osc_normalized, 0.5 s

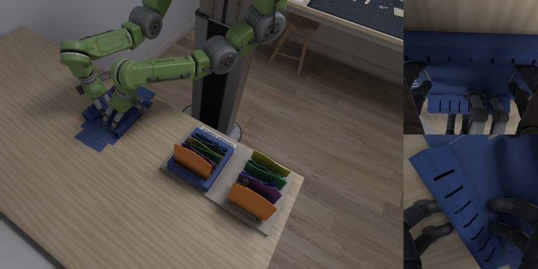R 459 -212 826, -10 2 -99, 38 92 -2, 49, tips 18 -33 131, 18 32 130, -18 34 131, -18 -32 130. L 457 -117 842, 2 -34 -94, 100 6 0, 117, tips 19 67 147, 18 -66 146, -18 -66 147, -18 66 147. Base. Camera 811 417 1574, -50 -26 -82, -54 84 6

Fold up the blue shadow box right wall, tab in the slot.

[-0.004, 0.016, 0.020, -0.151, 0.110, -0.282, 0.25, 0.005, 0.003, -0.007, 0.000, 0.000, 0.000, 0.000, -0.014, -0.005, 0.000, 0.000, 0.000, 0.002, 0.000, -0.001, 0.000, 0.000, 0.000, -0.62, 0.000, 0.000, 0.000, 0.000, 0.002, 0.006, 0.000, 0.000, 0.000, 0.000, 0.000, 0.000, 0.000, 0.000, 0.000]
